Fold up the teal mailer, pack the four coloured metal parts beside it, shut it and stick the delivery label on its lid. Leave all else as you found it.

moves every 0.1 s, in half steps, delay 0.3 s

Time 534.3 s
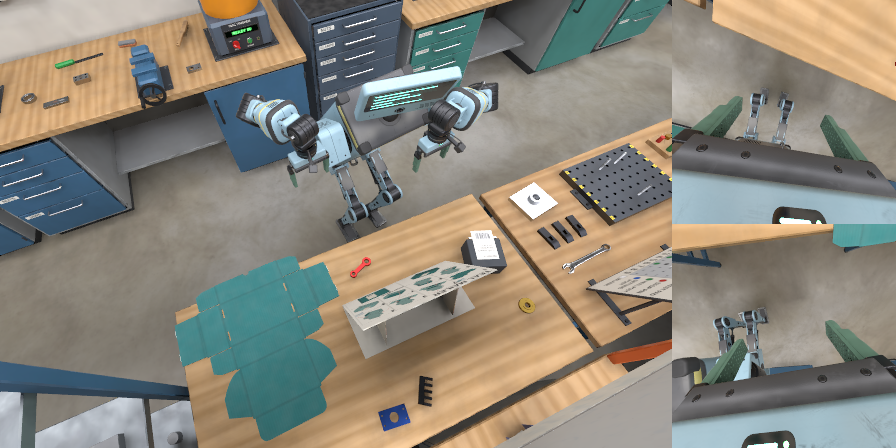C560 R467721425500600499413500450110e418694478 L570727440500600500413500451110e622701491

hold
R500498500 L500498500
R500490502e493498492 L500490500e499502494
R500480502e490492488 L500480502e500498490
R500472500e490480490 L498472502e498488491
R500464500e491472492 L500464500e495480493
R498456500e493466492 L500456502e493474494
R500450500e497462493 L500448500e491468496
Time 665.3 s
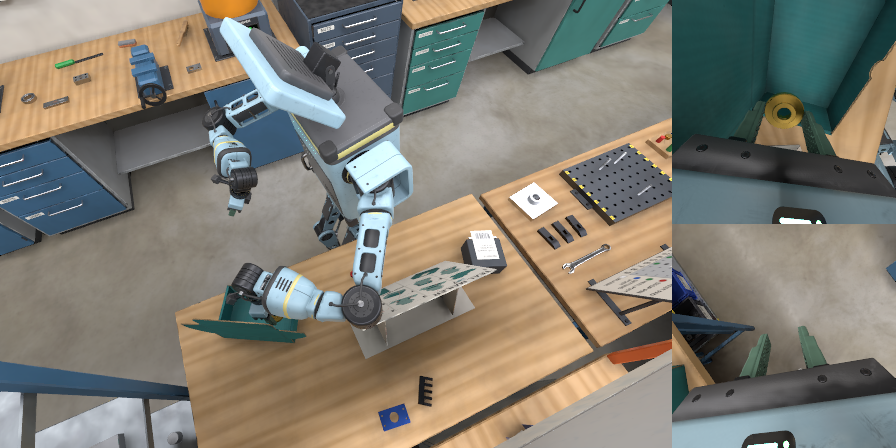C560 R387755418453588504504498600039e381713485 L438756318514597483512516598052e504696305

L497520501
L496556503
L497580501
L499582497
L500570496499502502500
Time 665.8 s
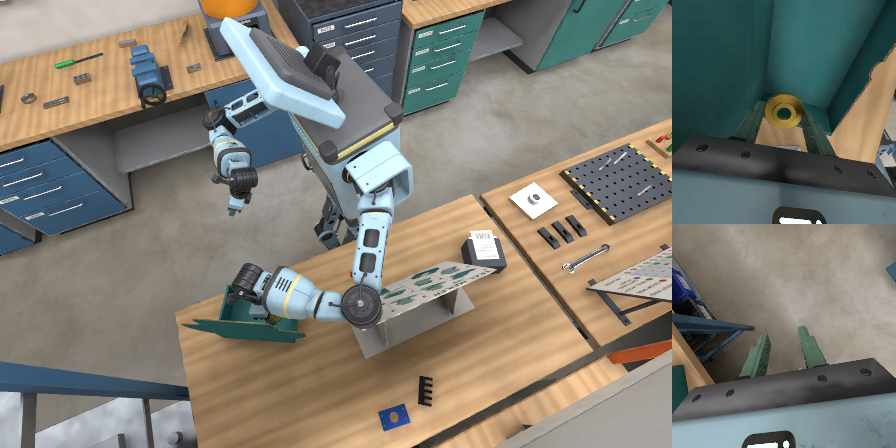C560 R387755418453588504504498600039e381713485 L438757318514597483512515598052e504697305

L503558495
L503544495
L501534498
L500524500500500500512
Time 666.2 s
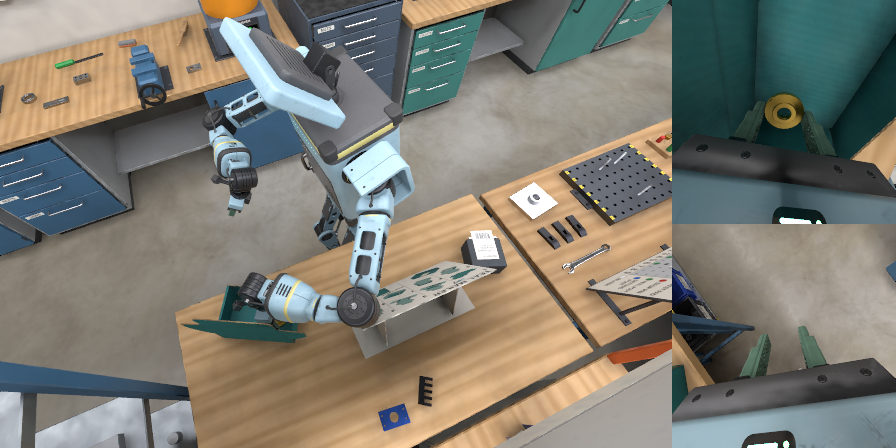C560 R387756418453588504504497600039e381713485 L437774318514597483512515598052e503704307

hold
hold
hold
hold
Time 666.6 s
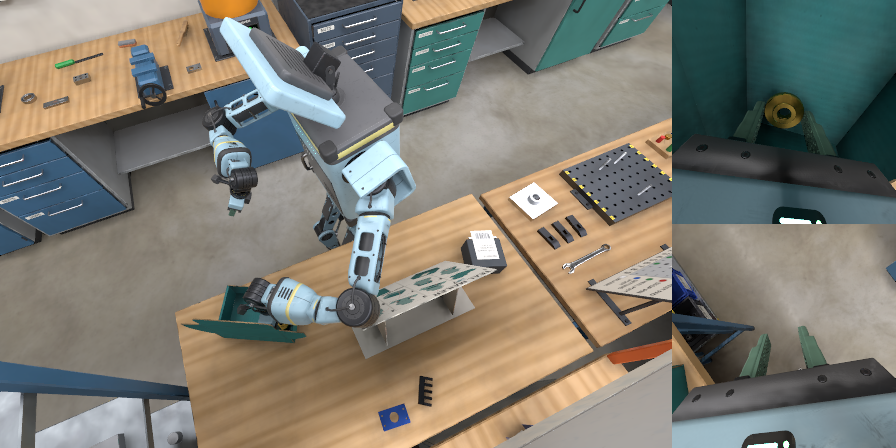C560 R387755418453588504504498600039e381713485 L438783317514597483512516598059e502707308

hold
L500484500
L498454504e502476492
L494430506
L493418510
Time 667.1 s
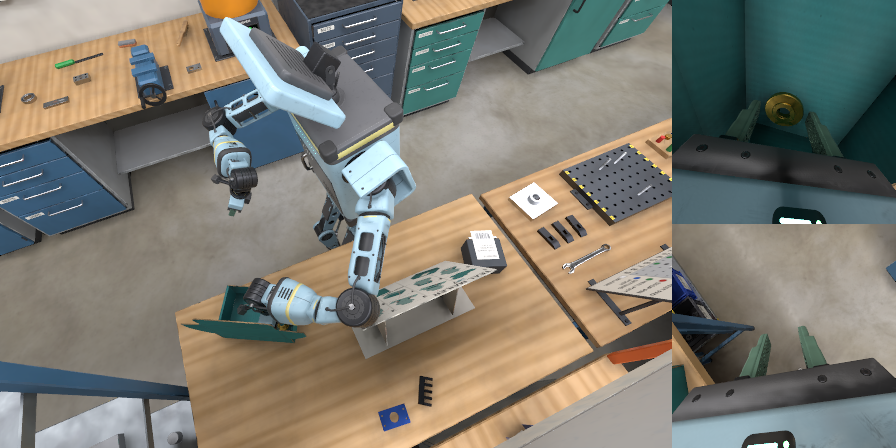C560 R387756418453588504504497600039e381713485 L438782317514597483512516598064e502708308

L492414511
L491414509
L493434505
L496470503
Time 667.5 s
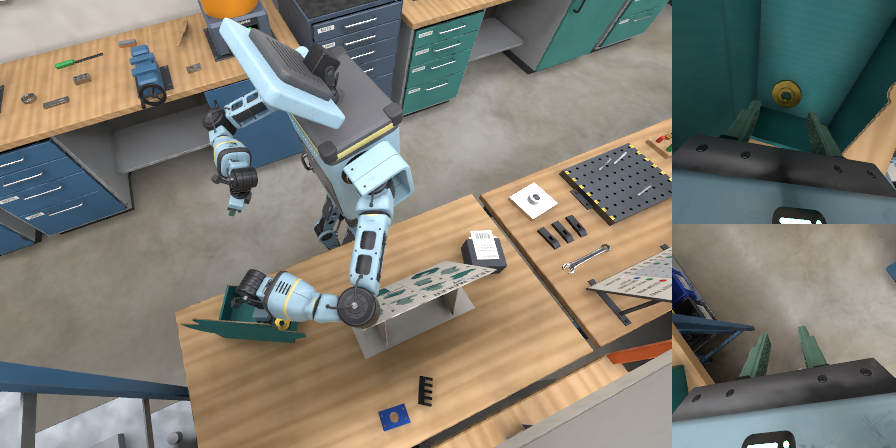C560 R387755418453588504504498600039e381714484 L437767319514598483512516598064e503702306

L500496500
hold
hold
hold
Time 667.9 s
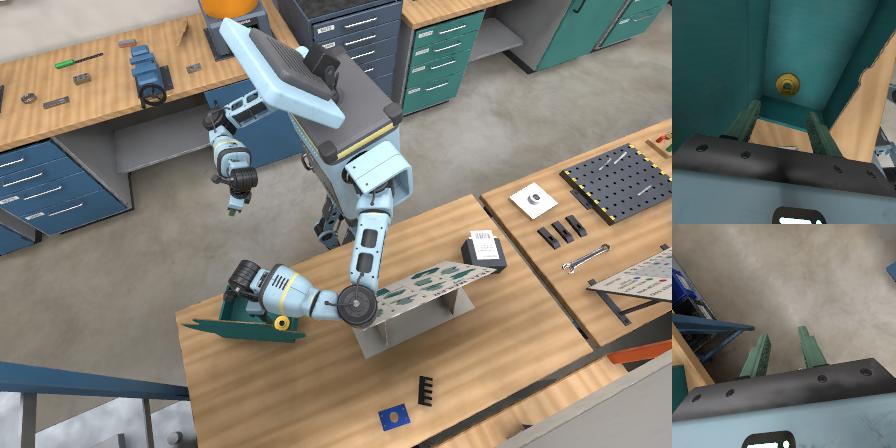C560 R387756418453588504504497600039e381714485 L436756320514597483512516598064e502697305

L499446502501484503500
L499390502502468505500e503456495
L499370502502464505500e500440496
L504376502502464505503e504430497
L522396496502464508500e530442495
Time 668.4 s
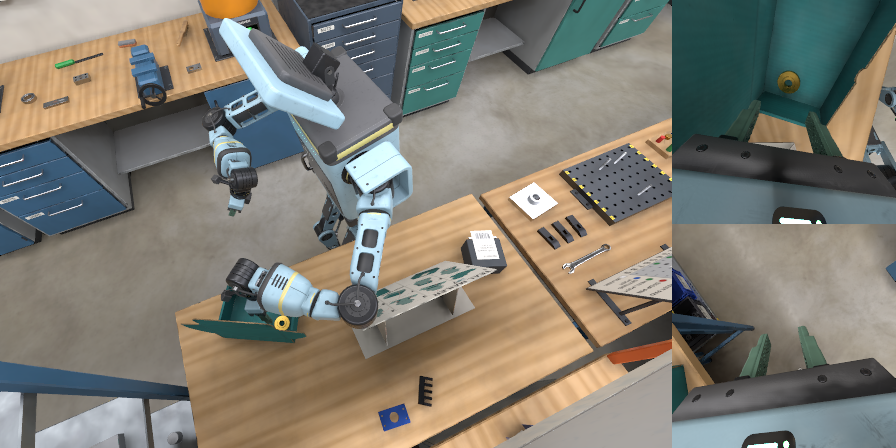C560 R387756418453588504504497600039e381714484 L435748320514598484504516599064e502696305

L547414489505462512500e560464493
L574444480511462517500
L594464473513462523500
L609478469514460525500
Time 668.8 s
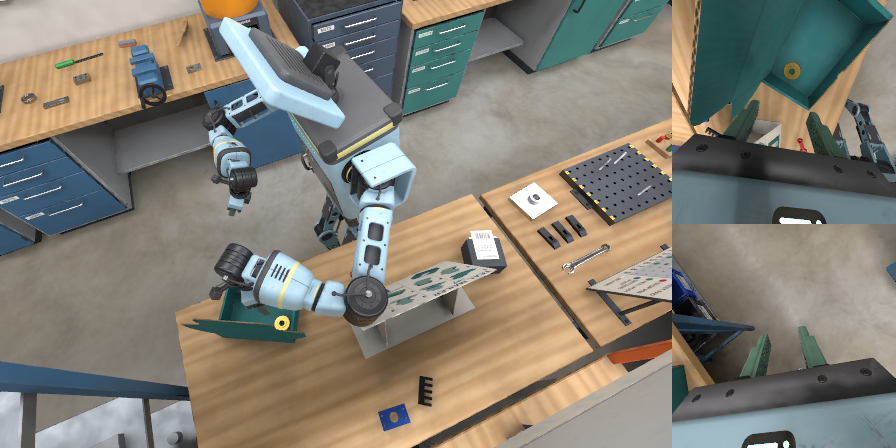C560 R387756418453588504504498600039e381713485 L439722319511599489476513596067e505682304

L613482470513460527500
L616482469513460527500
L614482468514462525500
L616484464514462525500e642524582
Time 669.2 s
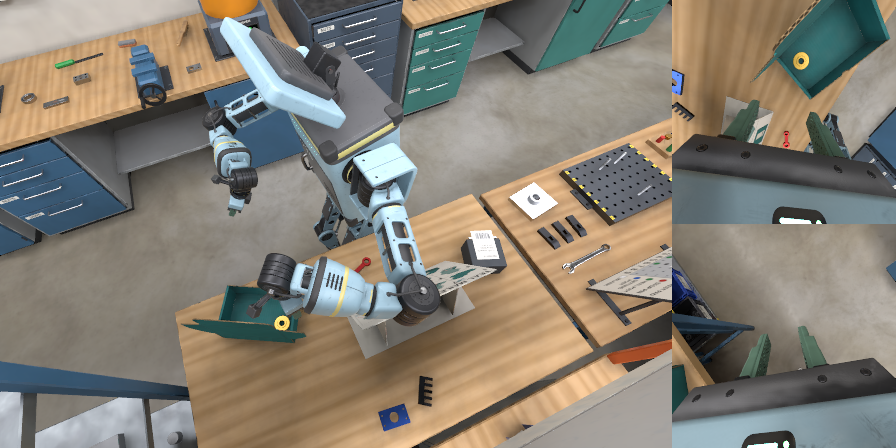C560 R387756418453588504504497600039e381713485 L460715313495600500447497585067e532682305

L616484464514460525500
L616484464514460525500
L616482464514460525503
L616482464514460525500e568534590
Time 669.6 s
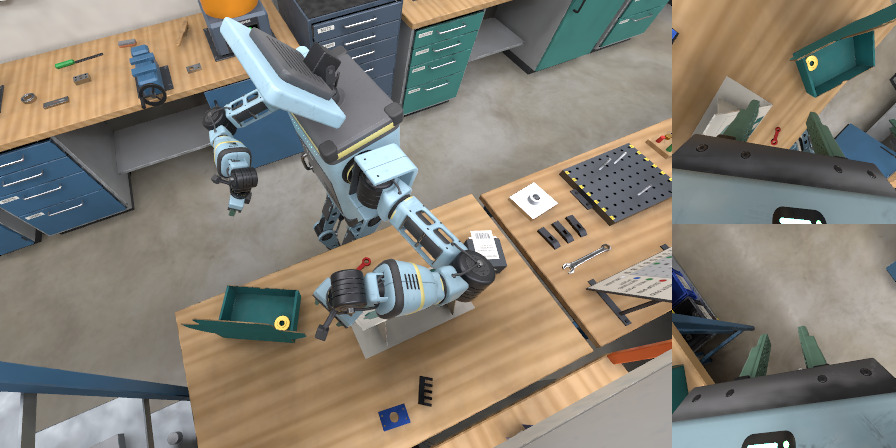C560 R387756418453588504504498600039e381713485 L486711306474596505427477564067e567685319

L617482463514460525500e552538582
L615482462514462525500e539532572
L615482462514462525500e528526562
L617482463512460524500e519520549
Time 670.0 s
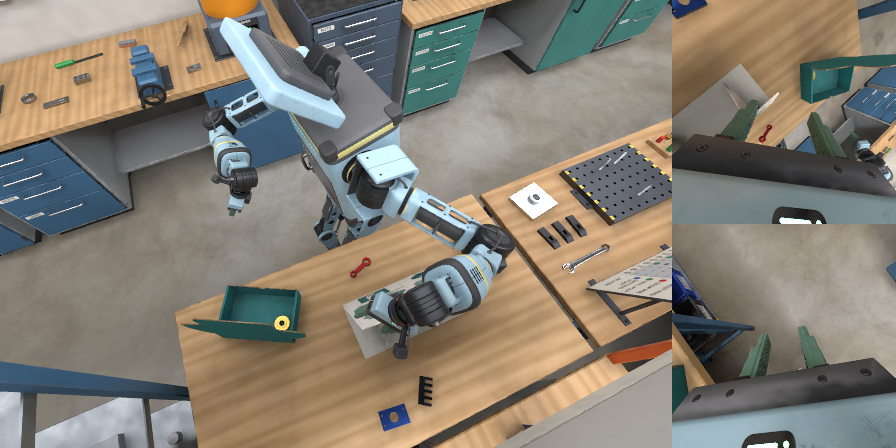C560 R388756418453588504504498600039e381714485 L512707298453588504418455536070e587692340

L615482462512460524500e515516540
L604494462514460525500e510512528
L586514462512466520500e505514521
L562548465506484497500e500502500
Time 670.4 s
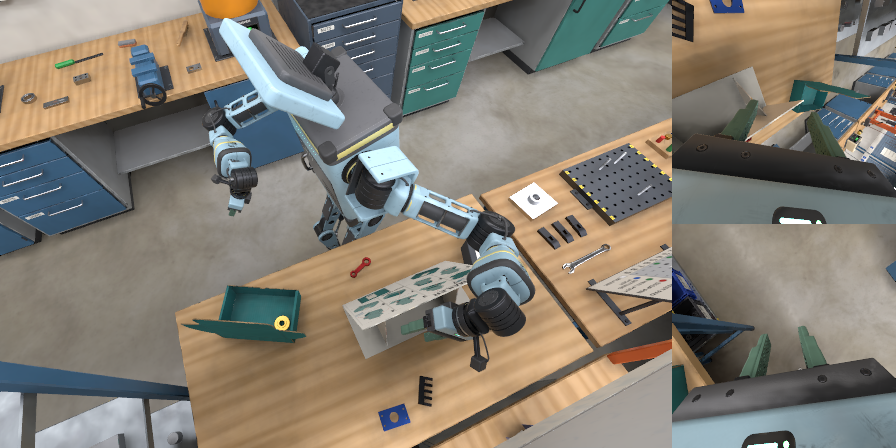C560 R387755418453588504504498600039e381714485 L538703289436577496423437506070e593699354

L536584467502506471500
L510610469500518457500
L497624471499520454500
L494628472499520454500
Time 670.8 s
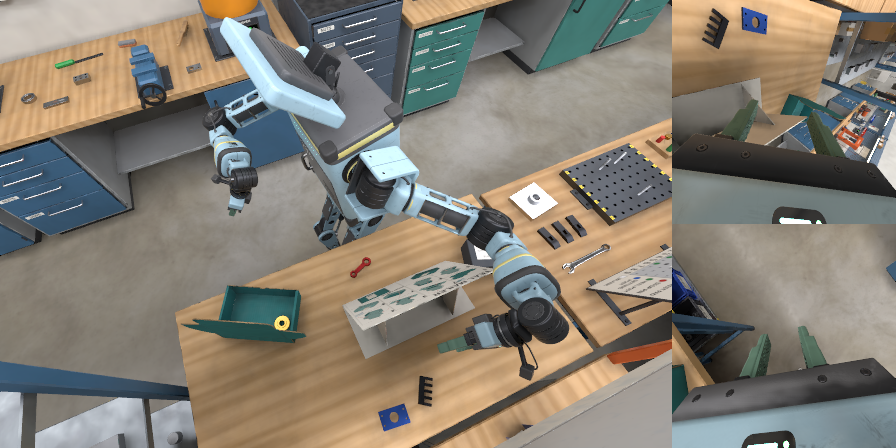C560 R388755418453588504504498600039e381714485 L555709281433574489427432489070e595701358

L494628472499520454500e483498464
L494626472498520456500e480496457
L495624470498520456500e473494452
L497624471498520456500e466494444
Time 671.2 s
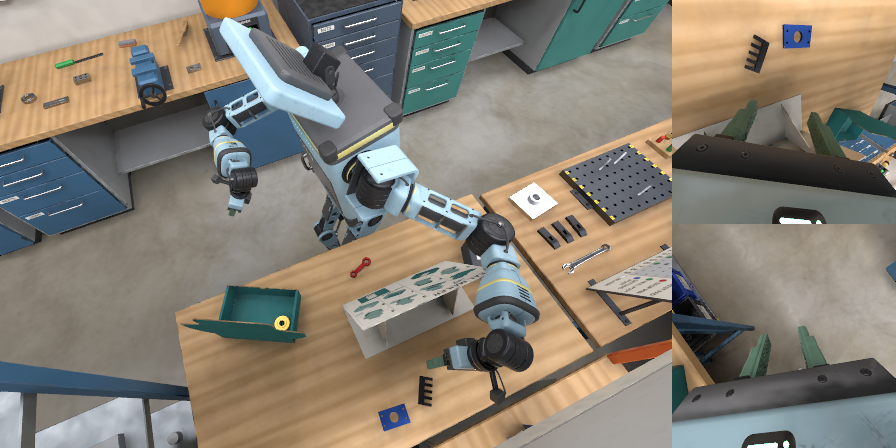C560 R387756418453588504504498600039e381714485 L554737275461592498408461502070e593698352

L497616471499518459500e461494441
L499568481498510474500
hold
hold
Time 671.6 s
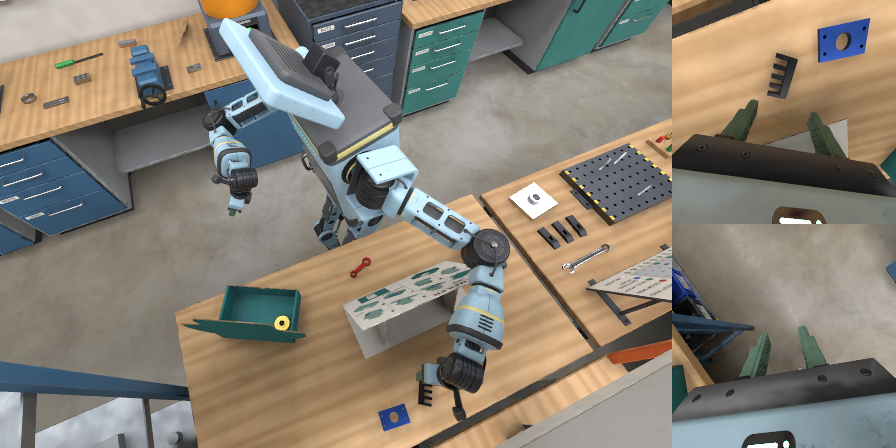C560 R387756418453588504504497600039e381714484 L553765268492600501402492517070e586698341

L499498502
hold
Le499486497
Le498472492
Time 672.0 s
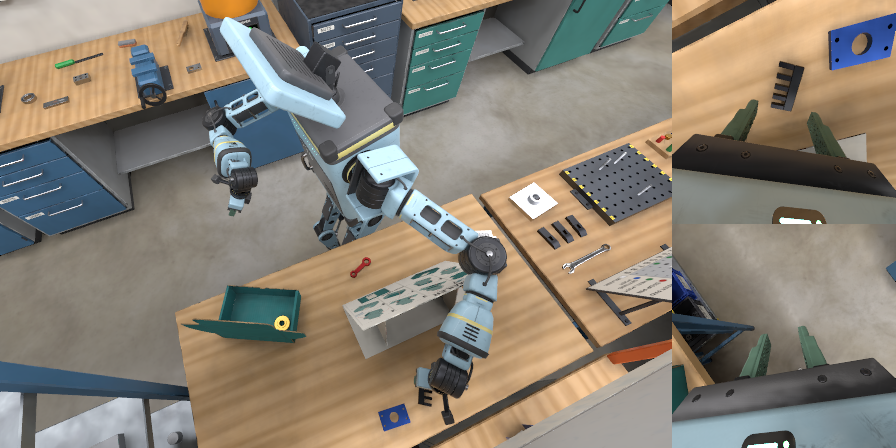C560 R388756418453588504504498600039e381713485 L553770267500600500402500520070e583697336

L500498500e498468492
Le496468491
L501498498e494470490
Le495476493
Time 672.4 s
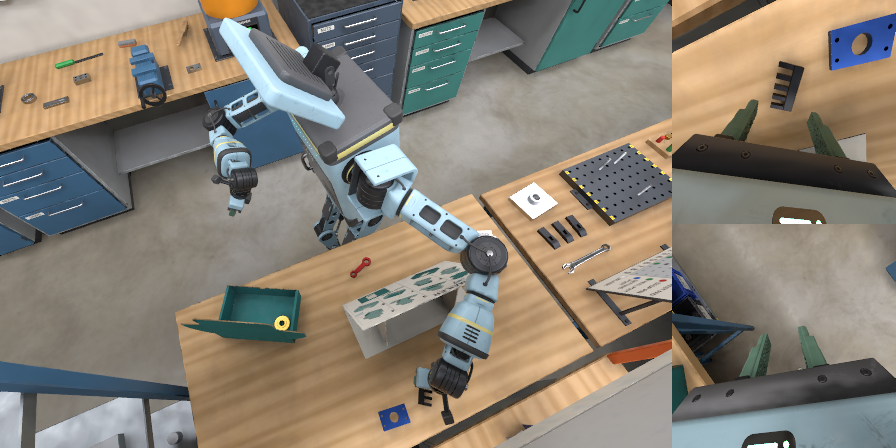C560 R387756418453588504504497600039e381714485 L553770267500600500402500520070e583694335

hold
hold
L499528488500504500500
L501554478500506500500
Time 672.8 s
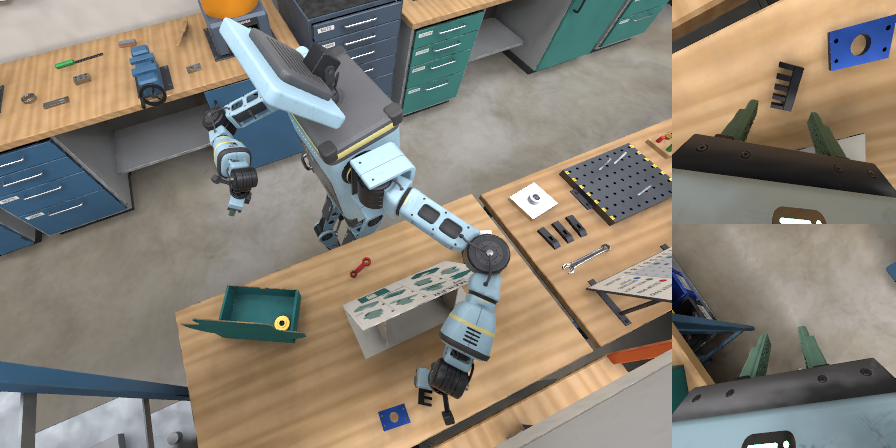C560 R387755418453588504504498600039e381714485 L553770267500600500402500519070e582688333

L500556479
L499546488
L500536496
L500528500
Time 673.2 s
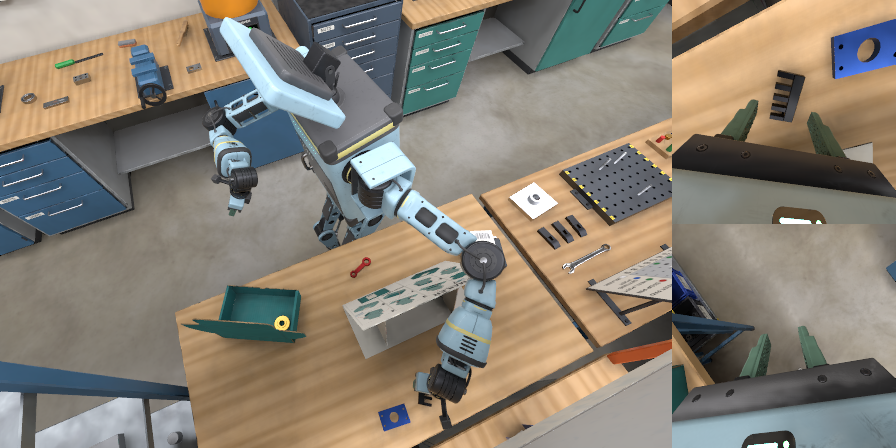C560 R387756418453588504504497600039e381714485 L553778264500600500402500522070e579689330

L500516500
hold
hold
L502500501500502500460
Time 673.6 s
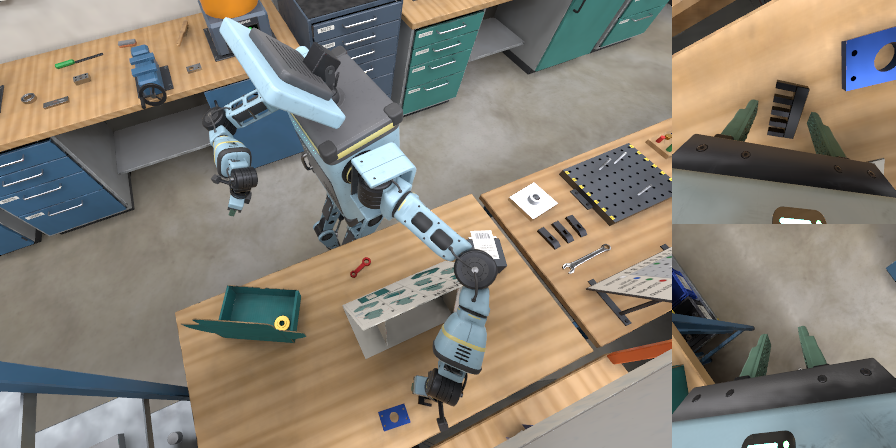C560 R387755418453588504504498600039e381714485 L553785263500600500402500522070e575690326

L502500501500502500460
L500500500500500500460
L500500500500500500460
L500500500500500500460
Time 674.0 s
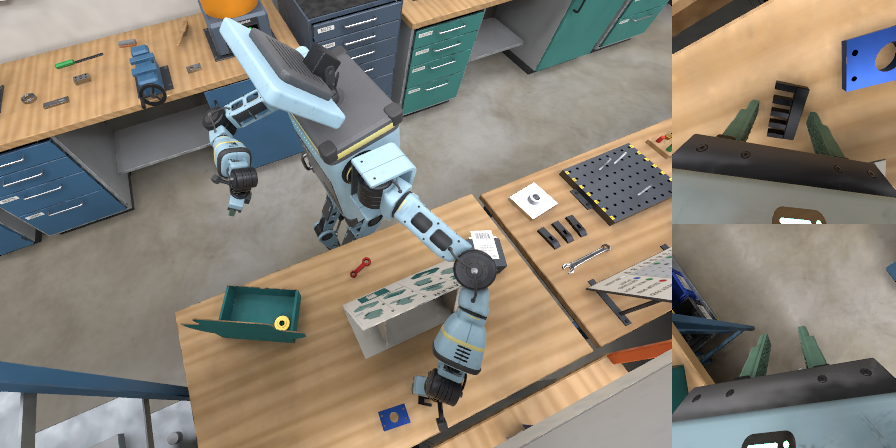C560 R387756418453588504504498600039e381714485 L553785263500600500403500523060e574691326

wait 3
L500496500
L500478500
L500454500
L500434500
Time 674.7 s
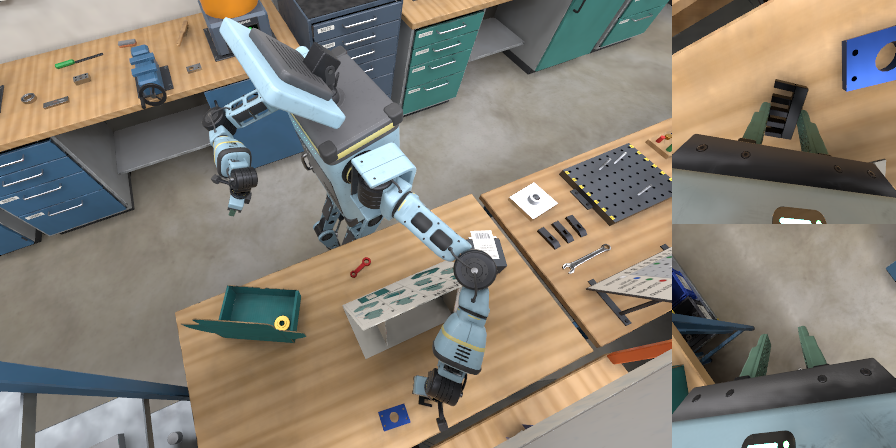C560 R387756418453588504504498600039e381714485 L553785263500600500403500523039e575691326

L499428502
L500454500
L500484500
hold
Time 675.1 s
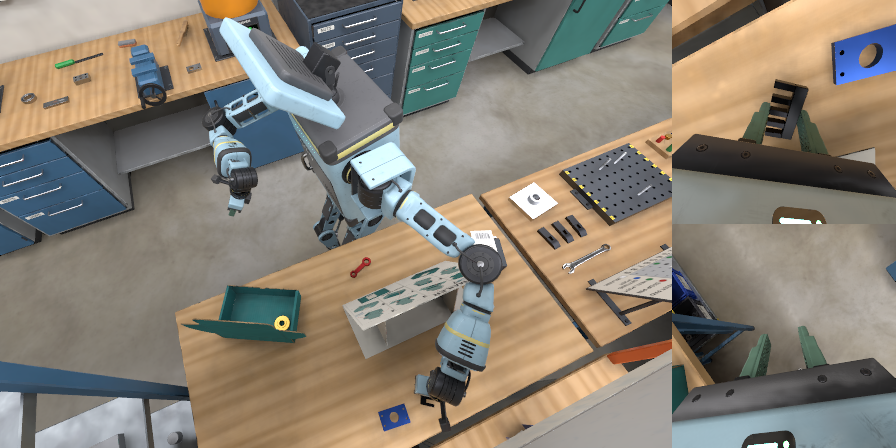C560 R387755418453588504504497600039e381714485 L553776263500600500403500523039e578688329

hold
L485460510497496501500e516498517
L470418523496494503500e528490533
L467402528496494503500e526484532
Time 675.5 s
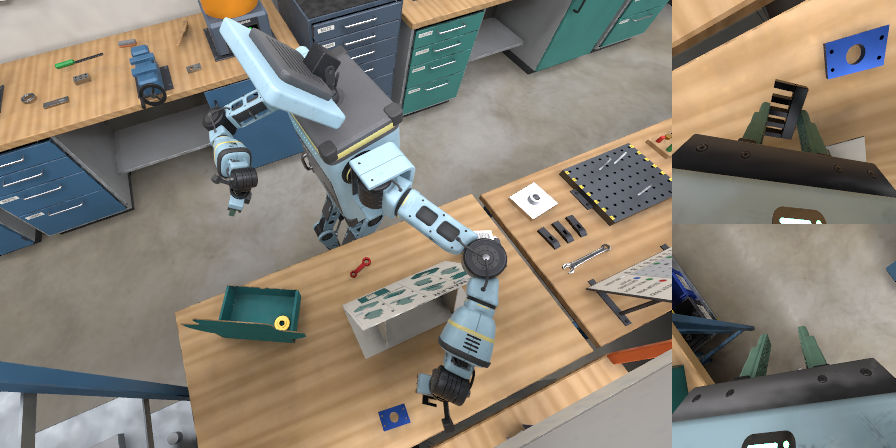C560 R387756418453588504504497600039e381714485 L553770263500600500403500523039e579687330

L467404528496494503500e520484526
L466406525498492504500e516486522
L465406527498492504500e510486515
L465404527496492503500e508486511
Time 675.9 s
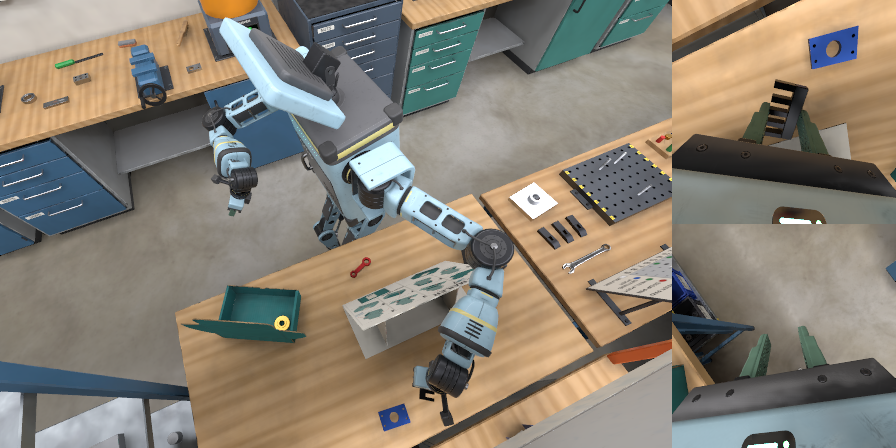C560 R387756418453588504504497600039e381714485 L548756267499600497402499519039e584685336

L465404527496494503500e503488506
L465404527498494504500e498490499
L465408527498494504500e496490495
L456420531499494502500e492492489
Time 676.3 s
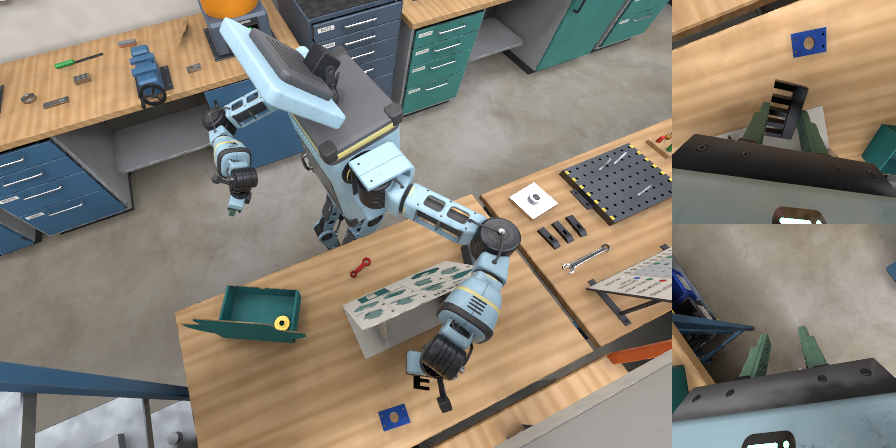C560 R387755418453588504504498600039e381713485 L541735273497600494401498514039e587682340

L447436535499492502500e489480487
L433458541502492501500e486472484
L422478549505494503500
L414490552508494502500
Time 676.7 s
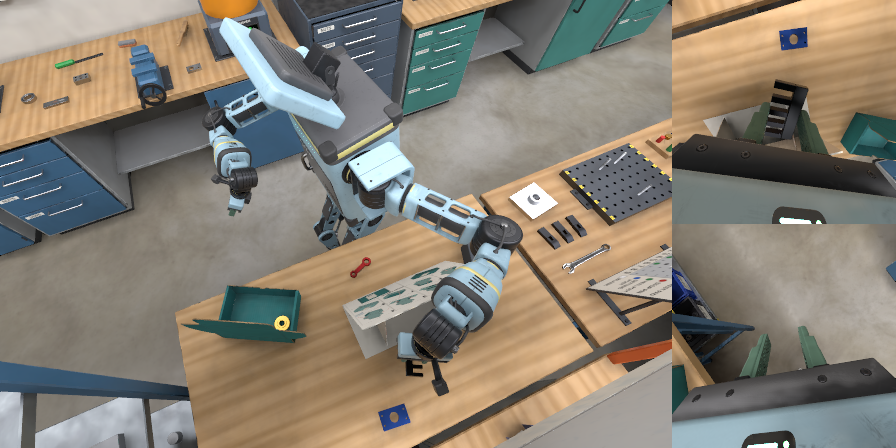C560 R388755418453588504504497600039e381714484 L533715279495600492400496509039e586680339

L411498552508494502500
L410500554506494501500
L409500556505494503500
L409500556507494504500e444516448
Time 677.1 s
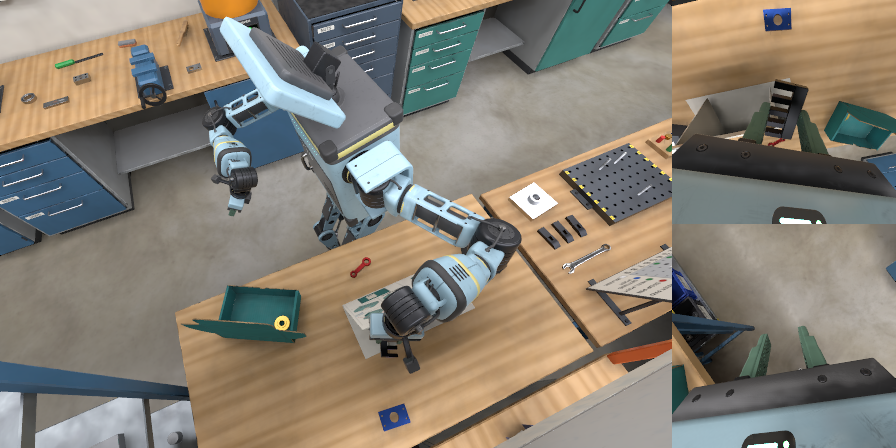C560 R387756418453588504504497600039e381713485 L516708290495600494400495503039e581676334

L409500556508494502500
L409498556508494502500
L409498556508494502500
L409500556506494501500
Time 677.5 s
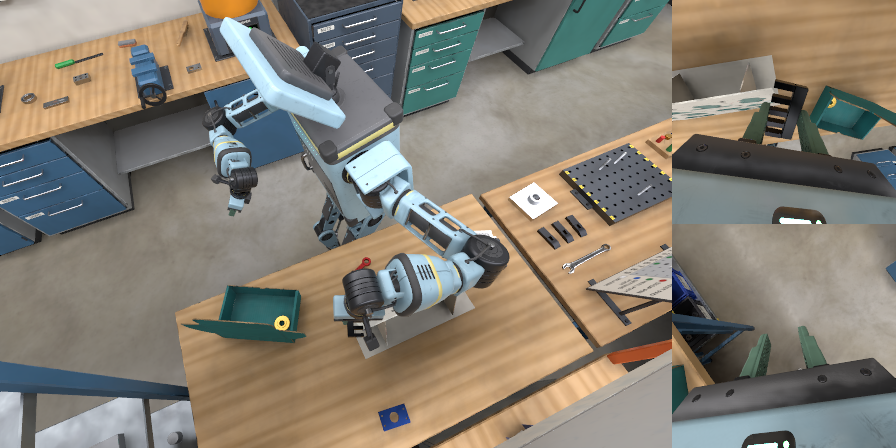C560 R387756418453588504504497600039e381713485 L497708302494600498400494498039e571677323

L409500556506492501500
L410500554508492502500
L410500554507494504500e400516472
L411504552505494503500e400510479
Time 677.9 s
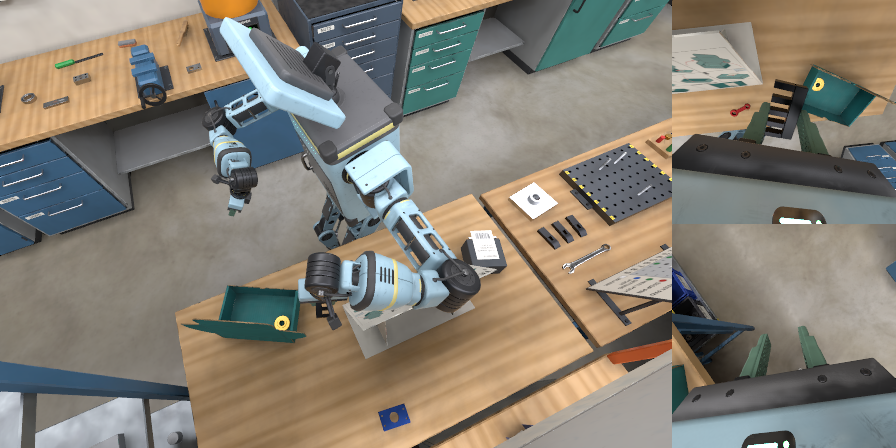C560 R387755418453588504504497600039e381714485 L477708314493600503400493493039e553682311

L416508548506494501500
L423528538504498500500
L434546526500504500500
L447570510496510498500
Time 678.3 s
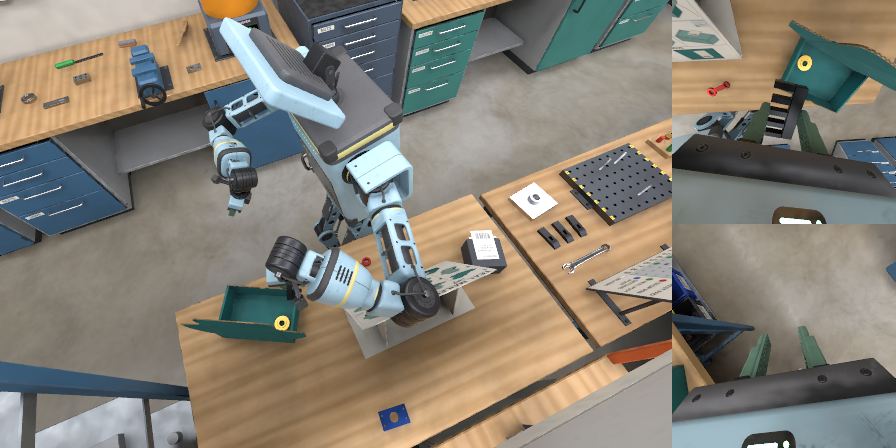C560 R387755418453588504504497600039e381714485 L457708326491599507401492487039e530686304

L457586500493514496500
L460594495493514496500
L461594493493514496500
L461594493493514496500
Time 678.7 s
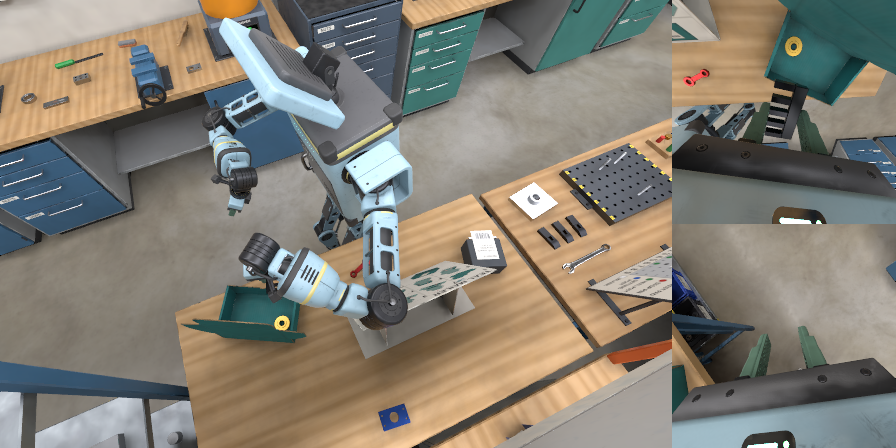C560 R387755418453588504504498600039e381714484 L442718333493599509401494490039e514691303

L461596493493514496500e468532510
L464596492493514496500e467530512
L465588493493514496500
L480556496
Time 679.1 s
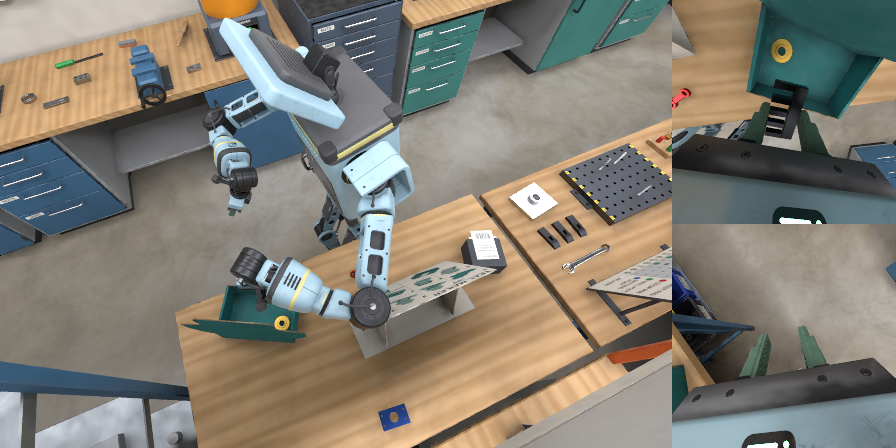C560 R387755418453588504504497600039e381714484 L433739332497600504400497501039e507700305

L494518499497504501500
L501498498499502502500
L501498498
hold
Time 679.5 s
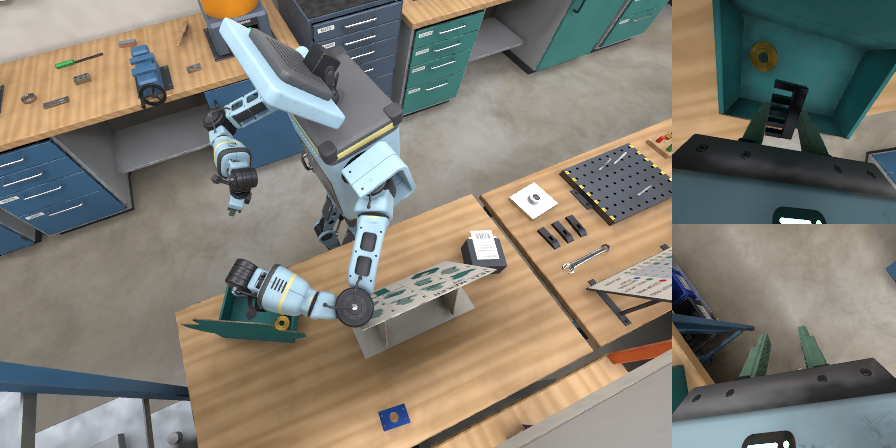C560 R387756418453588504504497600039e381714485 L426757331501600500400501509039e500706308

Le499486497
Le498472495
L500498500e499466493
Le498468495
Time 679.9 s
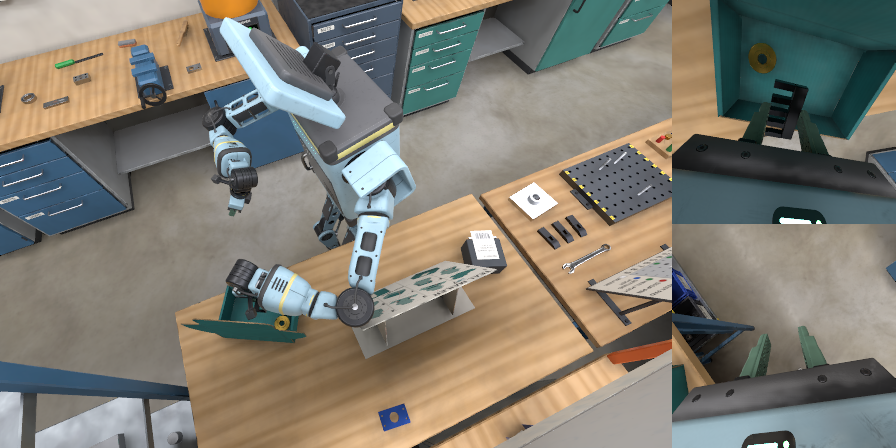C560 R388755418453588504504498600039e381714485 L426757330500600500401500510039e500706308

Le498470495
hold
hold
hold
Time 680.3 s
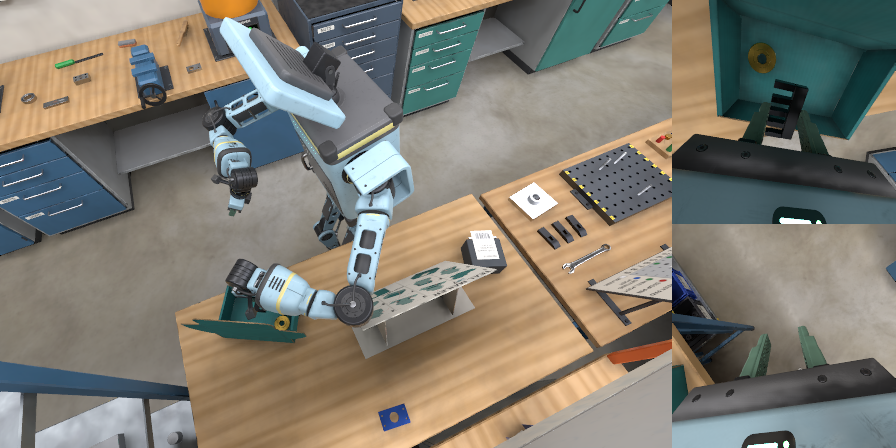C560 R388756418453588504504497600039e381714485 L426757330500600500401500510039e499700306

hold
L500506500
L500540500
L497574501500502500500e494524506
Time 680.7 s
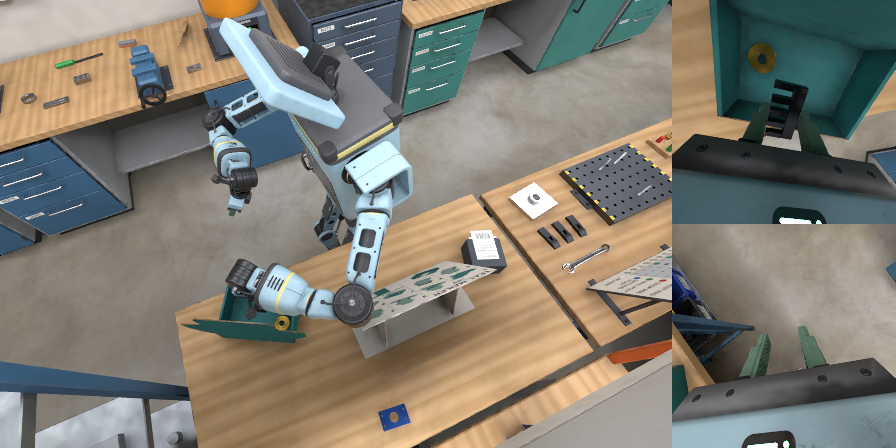C560 R387755418453588504504498600039e381714485 L426757330500600500401500510039e499697306

L498586499e492528507
L499578497
L501566498
L501550498
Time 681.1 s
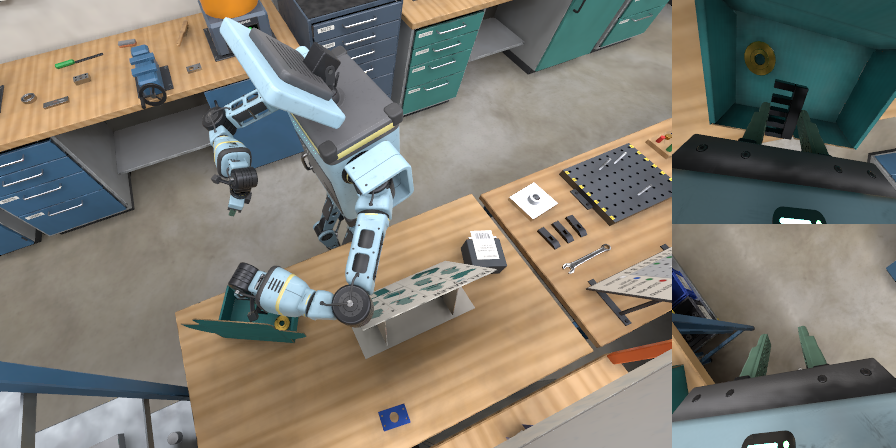C560 R388756418453588504504497600039e381714485 L425766331500600500401500511039e499701307

L501540498
L501532498500500500512
L500516500
hold
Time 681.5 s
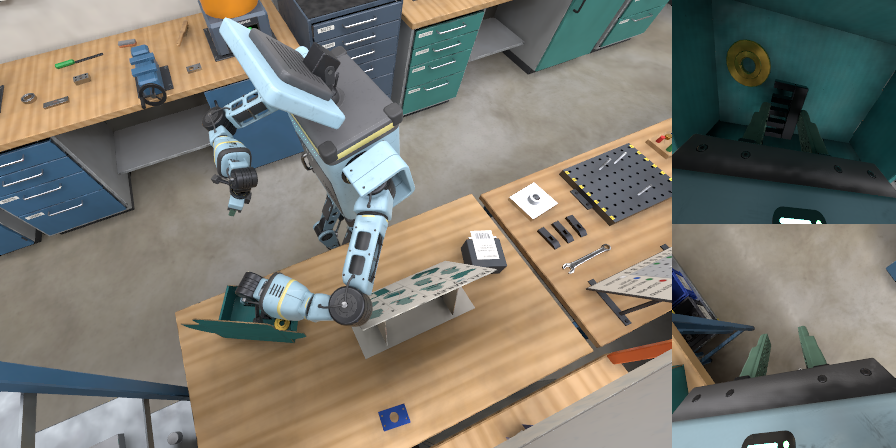C560 R387755418453588504504498600039e381714485 L425781330500600500401500511039e497706308

hold
hold
hold
L500496500
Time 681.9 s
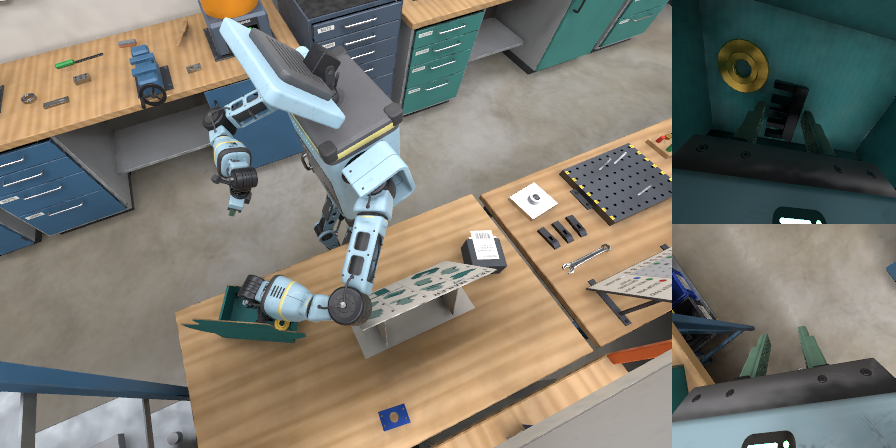C560 R387756418453588504504497600039e381714485 L425785330500600500401500511051e497708309

L500470500
L499440502
L498422504e505464491
L497416505e502462492
L495414504e502464492
L496424503e499470493
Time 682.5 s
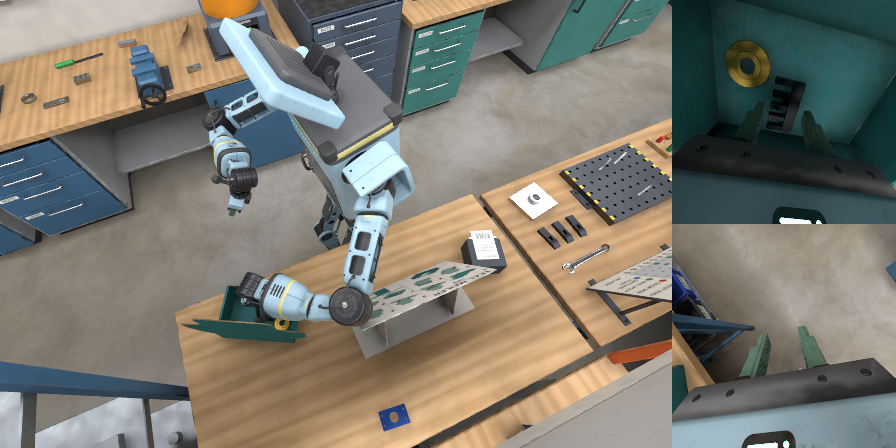C560 R387755418453588504504497600039e381714485 L425778330500600500401500511051e498706308

L497452501
L500484500
hold
L500500500
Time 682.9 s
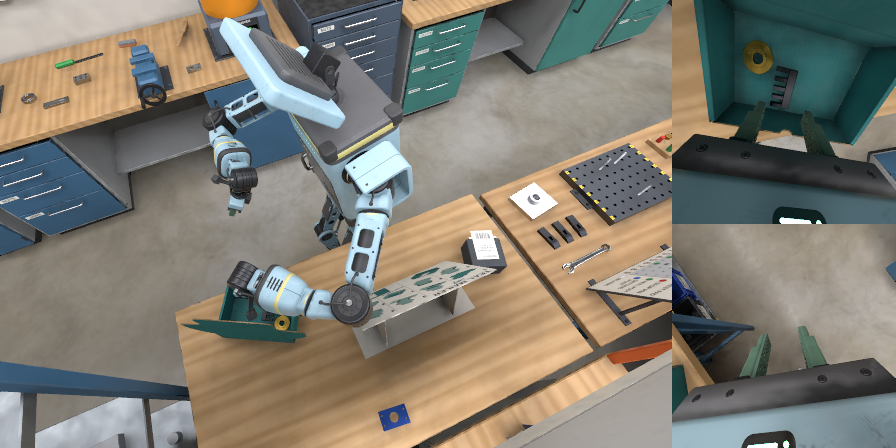C560 R387756418453588504504497600039e381714485 L425760331500600500401500511051e498698306

L500492500500502500503
L500454500500510500500
L500412500500520500500
L500394500498522499500
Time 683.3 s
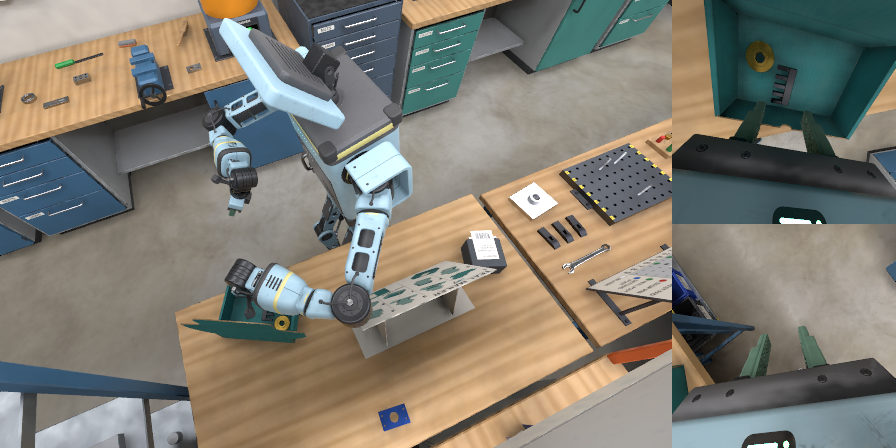C560 R387755418453588504504497600039e381714484 L425758331500600500401500511051e498697306

L500394500499522497505
L504400497499524497500e493454501
L509406491499524497500
L526424480499520497500
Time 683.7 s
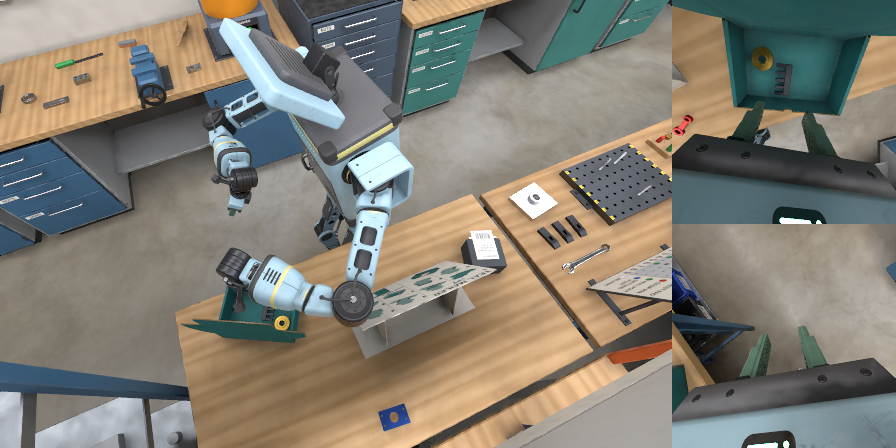C560 R387755418453588504504498600039e381714484 L425739331500600499403500525059e498691306

L545448467499518497504
L565472451498518499500
L577490439498518499500
L585500434501516498500
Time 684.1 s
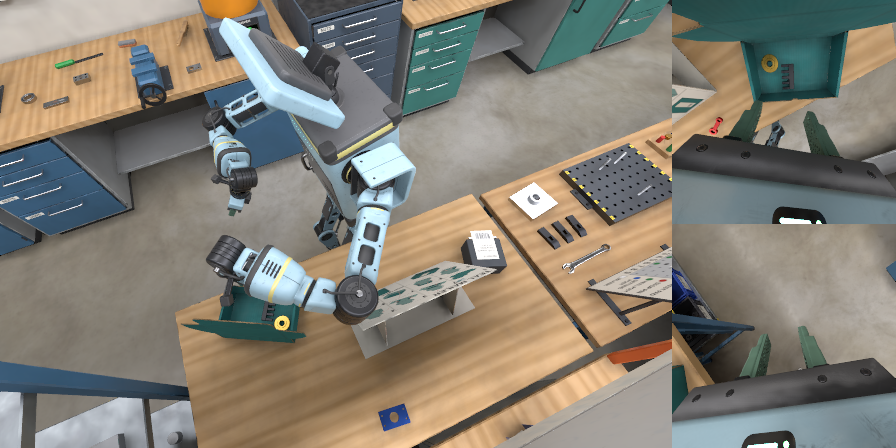C560 R387756418453588504504498600039e381714485 L429720328502600498409502541063e499683305

L587500435501516498503
L587500435498516499500
L587502435498516499500
L585500434499516497500
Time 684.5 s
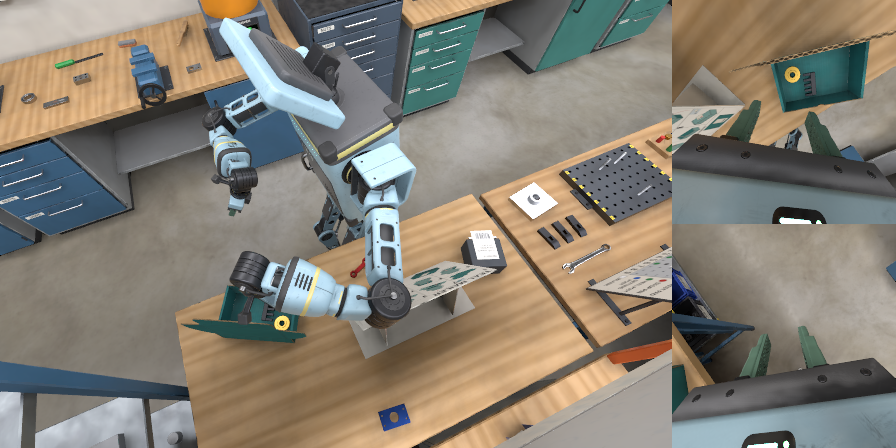C560 R388756418453588504504498600039e381714485 L446718314502600498415503553066e517683303

L586500432499516497504
L585500434498516499500
L587500435498518499500
L587500435498518499500
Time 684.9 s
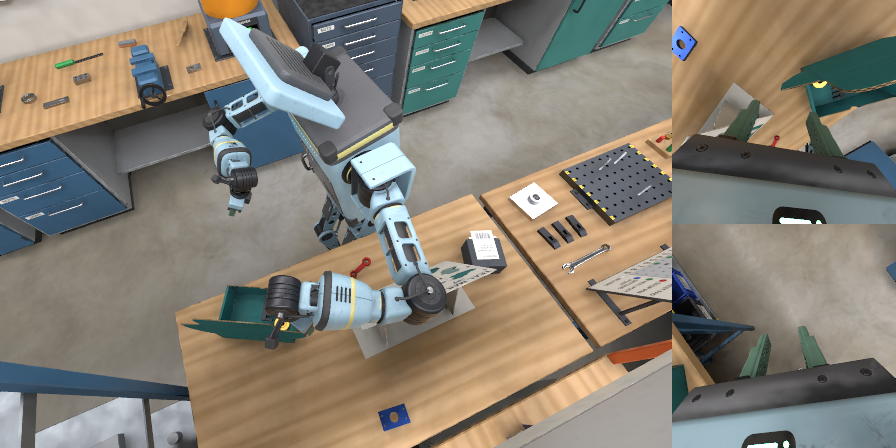C560 R388755418453588504504498600039e381714485 L465718300502600497422504563070e536684305

L585500434498516499504
L585500434497516496500
L587500433497516496500e542504522
L587500433498516499500e538504522
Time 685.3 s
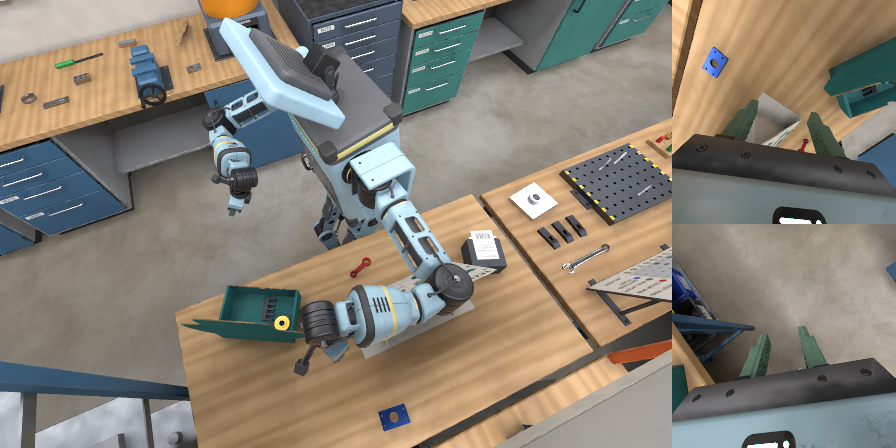C560 R387755418453588504504498600039e381714485 L484718285502600496431505572074e552684311

L587500435498516499503e529504518
L587502435498518499500
L580508438499518497500
L569524446496516498500
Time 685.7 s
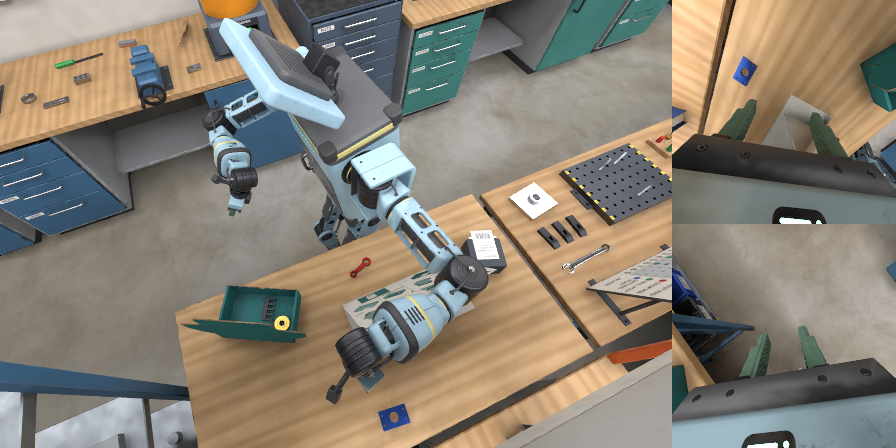C560 R387755418453588504504498600039e381714485 L503718270502600494441506580077e562684316

L557546456496514498504
L543570466498514499500
L531588476498514499500
L524598481498514499500
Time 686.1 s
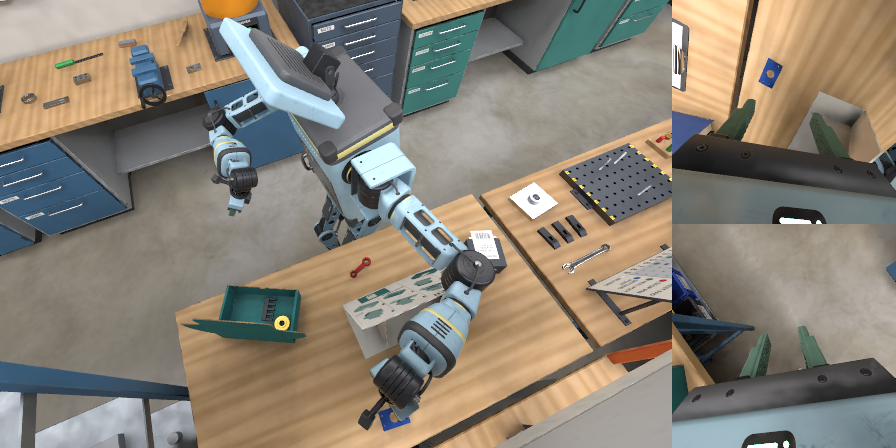C560 R387756418453588504504498600039e381714485 L520722258503600493451507587081e566684319

L522602484498514499503e502510501
L522602484498514499500
L521602482498514499500
L523604483498514499500
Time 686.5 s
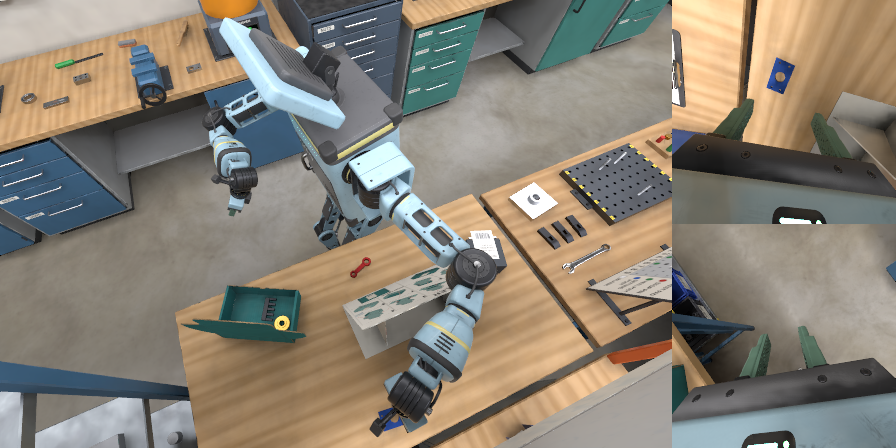C560 R387756418453588504504498600039e381714485 L527742252503600493461508592084e569684321

L520594483498512499500
L514558491498508499500
L504516497
hold
